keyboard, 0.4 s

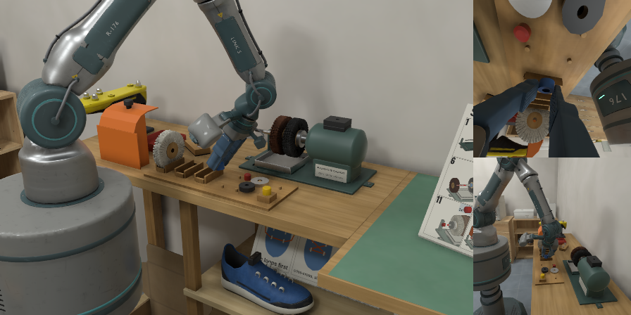R -73 516 1268, -50 84 20, -56 -14 -82, 25. Base. Camera 569, -1 37 93, 100 3 0

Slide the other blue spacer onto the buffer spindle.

> d14 r9 w52 k17 q3 l19 x25
